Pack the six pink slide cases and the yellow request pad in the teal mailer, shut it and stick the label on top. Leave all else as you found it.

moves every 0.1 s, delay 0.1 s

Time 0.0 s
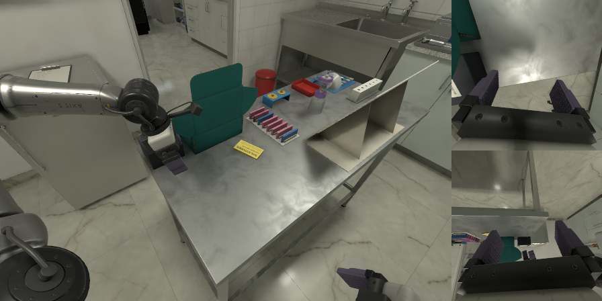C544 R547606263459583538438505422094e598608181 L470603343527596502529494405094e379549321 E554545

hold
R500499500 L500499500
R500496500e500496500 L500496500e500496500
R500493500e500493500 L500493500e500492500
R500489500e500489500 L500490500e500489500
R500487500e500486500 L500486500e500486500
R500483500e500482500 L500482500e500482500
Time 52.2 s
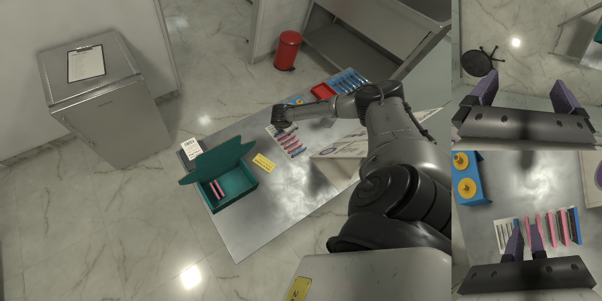C561 R578700385546585525548500412016e603604337 L402596165489596525581494558094e452542086 E446562

hold
R500511500
R500522500
R499526498
R499523499
R500517500
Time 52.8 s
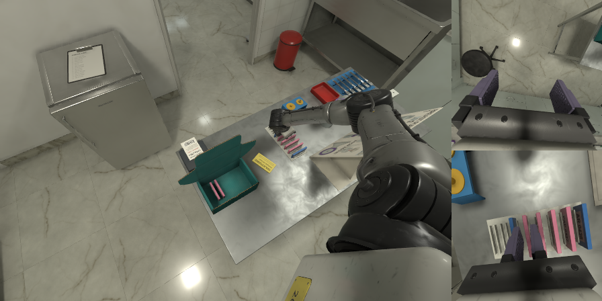C561 R578709385546585525548500412016e600610336 L402596165489596525581494558094e452542086 E446562

R500512500
hold
hold
hold
R500500500500500500484
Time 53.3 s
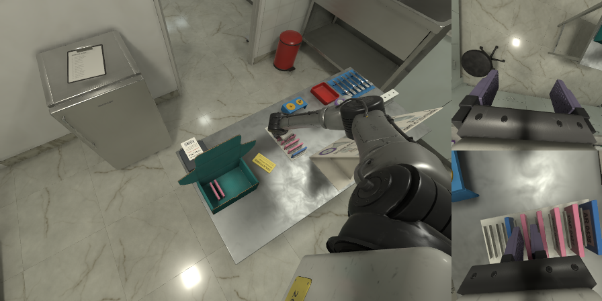C561 R578713385546585525548500412016e598615334 L402596165489596525581494558094e452542086 E446562

R500501500
hold
hold
hold
hold
hold
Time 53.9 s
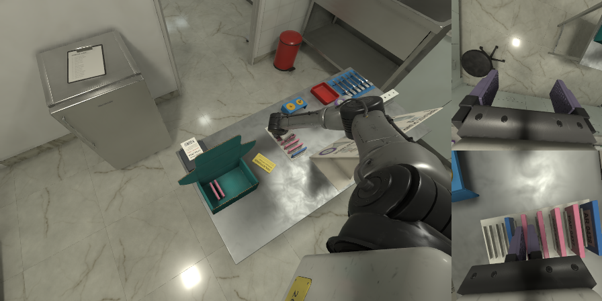C561 R578713385546585526548500412007e598615334 L402596165489596525581494558094e452542086 E446562

hold
R500486500
R501473499500500500500
R503470494500495500500
R503476487500489500500
R504484481500484500500
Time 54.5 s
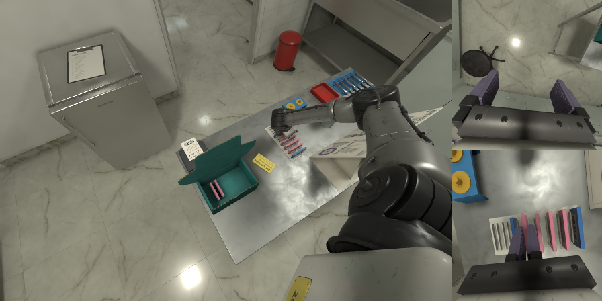C561 R578703383544585528553501415007e603607336 L402596165489596525581494558094e452542085 E446562

R504490480500482500500
R503492480500482500500
R501492479499482500500
R496492478499482500500
R489492478500482500500
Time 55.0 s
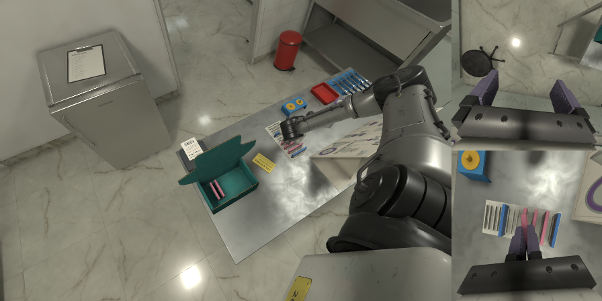C561 R579697372533585541578500438007e610594337 L402596165489596525581494558094e452542086 E446562

R479492477500482500500
R471492475500482500500
R465491475500482500500
R463491475500482500500
R462492475500482500500
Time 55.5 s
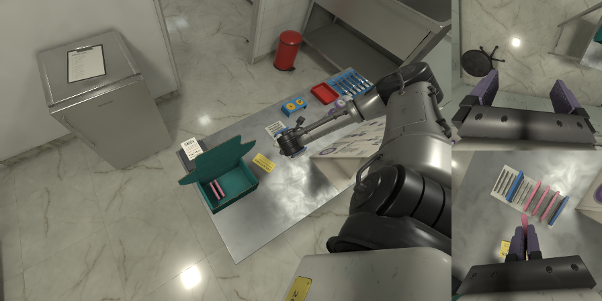C561 R565693359517585550595500467007e611592337 L402596165489596525581494558094e452542086 E446562

R462492474500482500500
R461492474500482500500e491514501
R460492474500482500500
R458495474500483500500
R457498472500483500500
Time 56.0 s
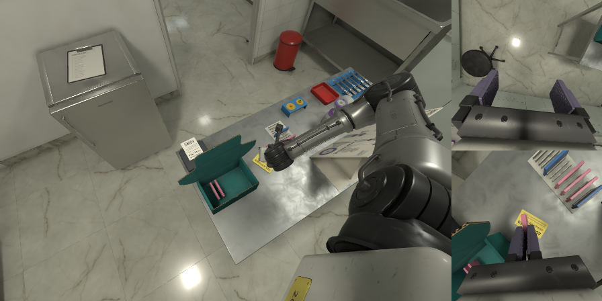C561 R544688345500585553600500501007e608599337 L402596165489596525581494558094e452542086 E446562

R454500473500483501500
R454502474500484501500
R454504474500485500500
R453505473500486500500
R453505474500486500500e469529494
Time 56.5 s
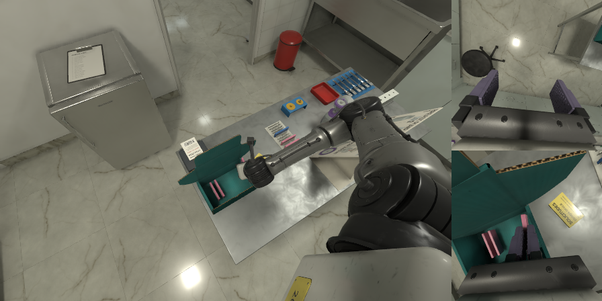C561 R519689330484585550595500531007e598616334 L402596165489596525581494558094e452542086 E446562

R456504475500486500500e469524495
R465503481500489500500
R476502486499492500500
R488501493
R496501498500498500500
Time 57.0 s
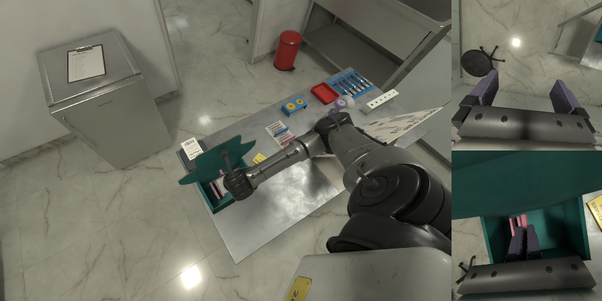C561 R500691320474585546587500549007e584628331 L402596165489596525581494558094e452542086 E446562

hold
hold
hold
R500513500
R499527501
R498535501
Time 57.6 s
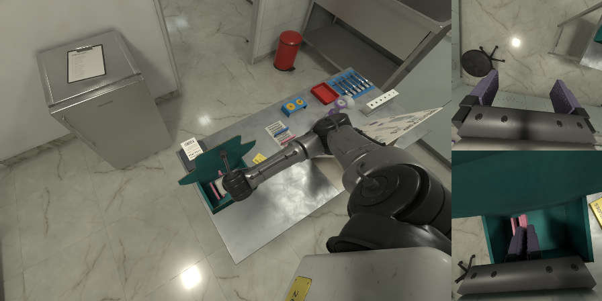C561 R500693320474585546587500550007e583629330 L402596165489596525581494558094e452542086 E446562

R498536501500499501500e494511492
R499533501
R500527501
R500518501
R500510500500500500510
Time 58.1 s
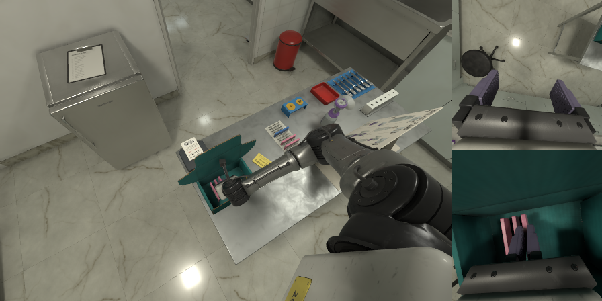C561 R499711320473585546586500551007e580635325 L402596165489596525581494558094e452542086 E446562

R500504500500500499506
hold
R500501500500500500500
hold
hold
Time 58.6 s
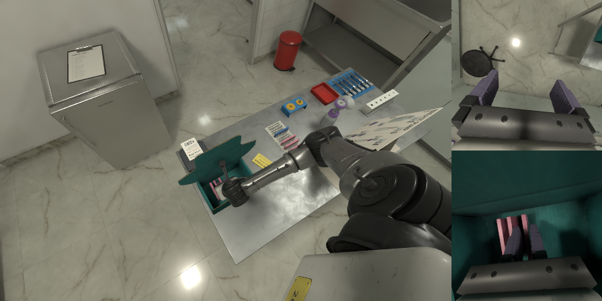C561 R499713320473585545586500551013e580636324 L402596165489596525581494558094e452542086 E446562

hold
hold
R501488499
R502472498500500500503
R502460499e507484513
R504457501500501500500e507482514
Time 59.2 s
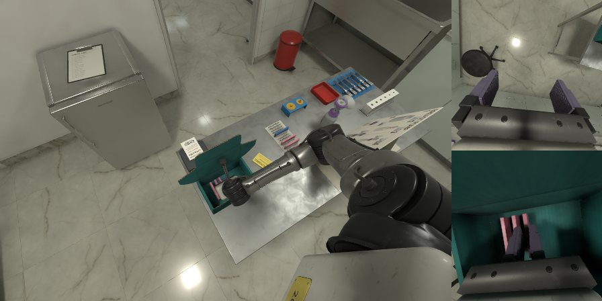C561 R499707320473585545586501551013e581634326 L402596165489596525581494558094e452542086 E446562

R517466509500506500500e516480513
R533479518500511499500e525478510
R544489524500513499500e529474509
R546494526500514500500e530471508
R546496526500515500500e528471507
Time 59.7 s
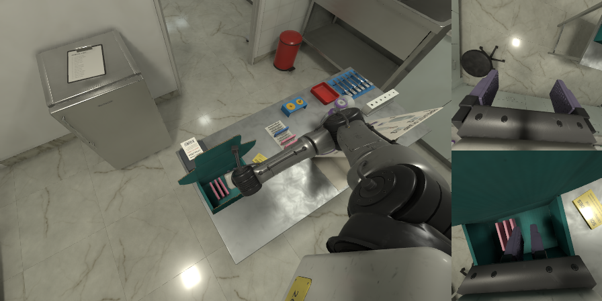C561 R511692326480585548592500539016e591623332 L402596165489596525581494558094e452542086 E446562

R546497526500515500500e525470506
R546498527500515500500
R546499528500516500500
R545502527500517500500
R543504527500518500500
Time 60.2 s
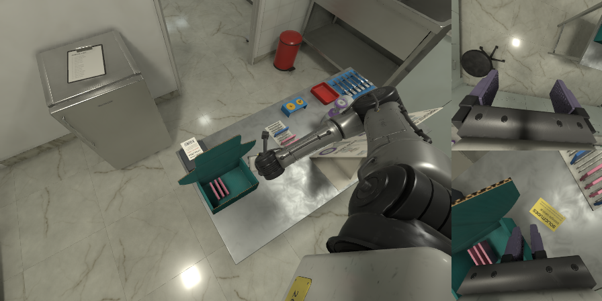C561 R537691340494585552599501511016e605606335 L402596165489596525581494558094e452542086 E446562

R541506527500518500500
R539508527500518499500
R538509526500518499500
R537509526500518500500
R537509526500518500500
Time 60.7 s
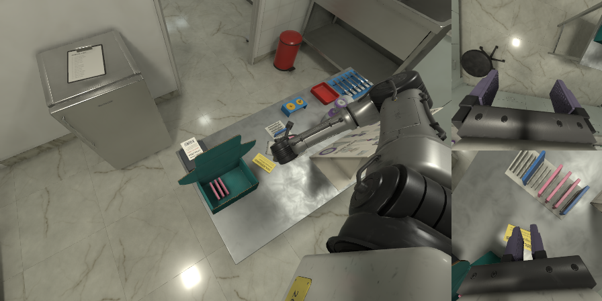C561 R559694355512585551597500477016e610596336 L402596165489596525581494558094e452542086 E446562

R537508526500518500500
R533507524500518500500
R527506521500518500500
R519505518500518500500
R512504516500518500500
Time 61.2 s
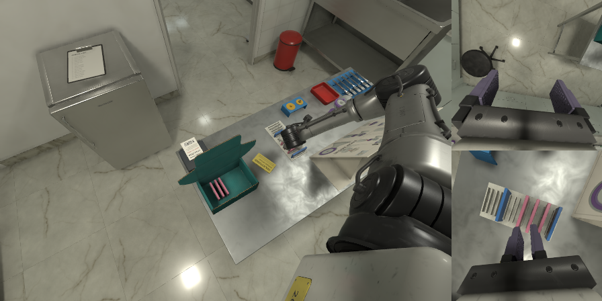C561 R577698368528585544584501446016e611593336 L402596165489596525581494558094e452542086 E446562

R506502514500518500500
R502501512500518500500e492509502
R501501511500518500500
R500501511499517500500
R501501509499513499500
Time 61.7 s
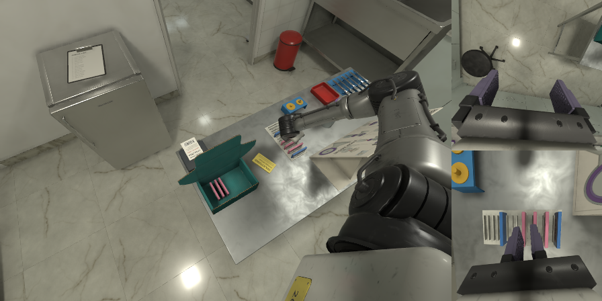C561 R581700376541586532561501421016e608598337 L402596165489596525581494558094e452542086 E446562

R500500506500509500500
R500500503500505500500
hold
hold
hold
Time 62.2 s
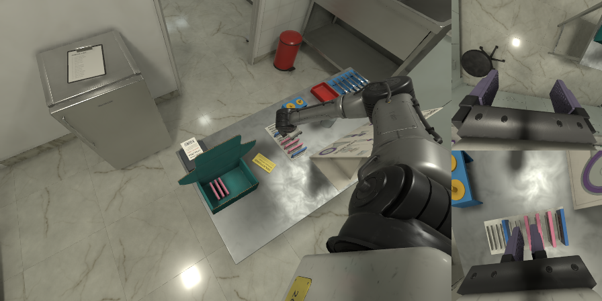C561 R581700379545586525548500412016e606601337 L402596165489596525581494558094e452542086 E446562

R500511501501501500500
R501522501
R501526500500501500500
R500523500
R500517501
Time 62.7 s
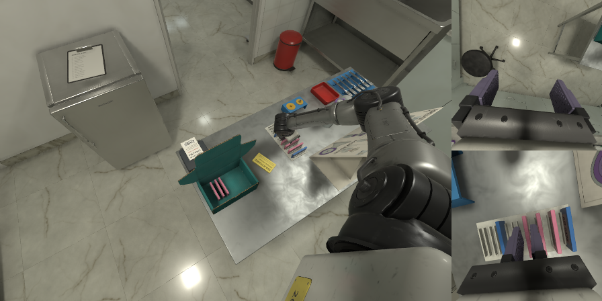C561 R581709379546585524547500412016e604607335 L402596165489596525581494558094e452542086 E446562

R500512500
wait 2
R500500500
R500500500500500500484
hold
R500500500
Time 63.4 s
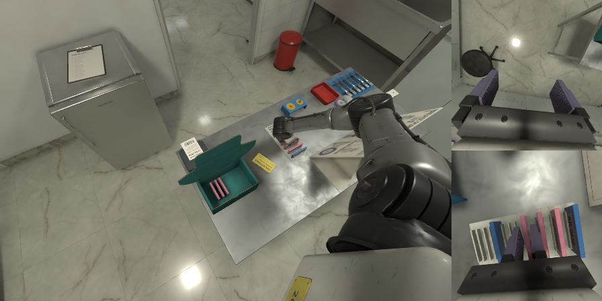C561 R581713379546585525547500412016e602612334 L402596165489596525581494558094e452542086 E446562

hold
hold
hold
hold
hold
R500486500
